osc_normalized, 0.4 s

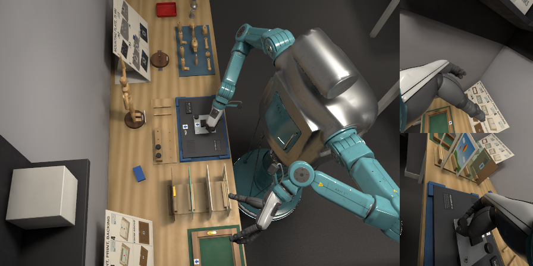R 311 -217 56, -1 0 -100, 86 52 -1, 12, tips 16 28 124, 15 64 125, 6 45 69. L 510 309 609, 79 -37 -49, -37 -92 11, 96, tips 15 12 123, 21 -106 124, 4 -106 125. Base. Camera 705 472 1591, -19 -40 -90, -92 38 3

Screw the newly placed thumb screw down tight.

[0.000, 0.000, 0.000, 0.000, 0.000, 0.000, 0.73, -0.088, 0.012, 0.000, 0.080, -0.005, 0.001, 0.000, 0.000, 0.000, 0.000, 0.000, 0.000, 0.000, 0.000, 0.000, -1.00, 0.000, 0.000, 0.000, 0.000, 0.000, 0.000, 0.000, 0.000, 0.000, 0.000, 0.000, 0.000]
